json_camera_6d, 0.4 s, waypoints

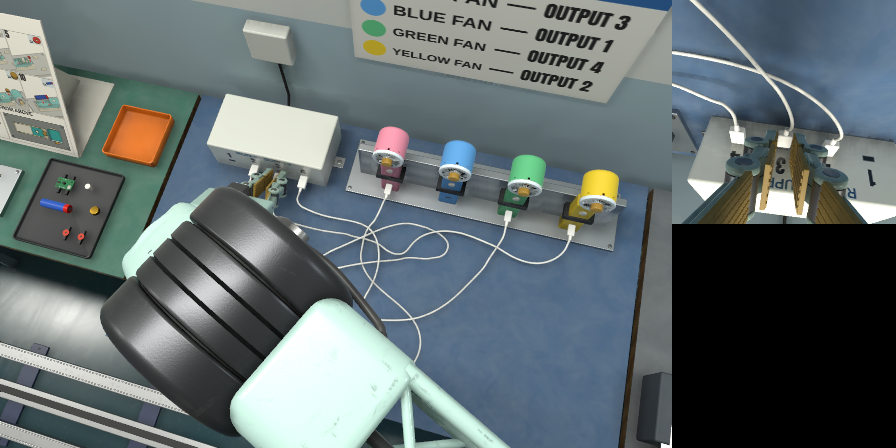R -124 -84 1113, 24 -42 88, -96 -21 16, 15. Base. Camera 1060, -9 -34 -94
{"arm": {"position": [-0.124, -0.084, 1.113], "rotation": [-0.120, 0.883, 0.454, -0.963, -0.214, 0.163], "gripper": 0.015}, "base": [0.000, 0.000, 0.000]}

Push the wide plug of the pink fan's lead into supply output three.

{"arm": {"position": [-0.122, -0.089, 1.115], "rotation": [-0.119, 0.882, 0.457, -0.963, -0.214, 0.161], "gripper": 0.008}, "base": [0.000, 0.000, 0.000]}
